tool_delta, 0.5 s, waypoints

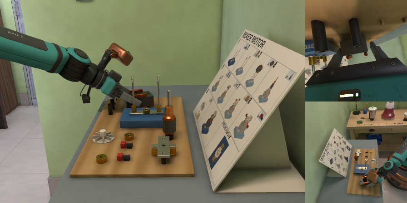R -72 335 960, 78 59 22, -27 0 96, 80. Camera 379, -1 34 94, 100 3 0

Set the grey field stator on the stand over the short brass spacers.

R500500504499501499460
